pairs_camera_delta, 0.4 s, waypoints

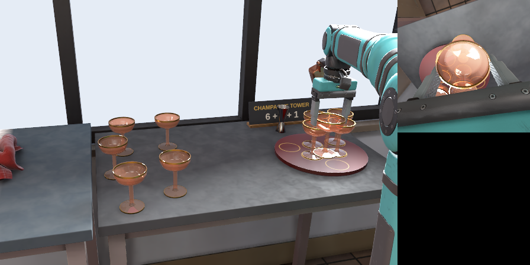R 373 -36 1150, -2 92 39, -98 6 -19, 82. Camera 600, 1 -92 -39

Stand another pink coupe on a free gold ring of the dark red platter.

position x=+65 y=+1 z=+64 rotation rx=+0.0 ry=+0.1 rz=-0.3 grip=-3
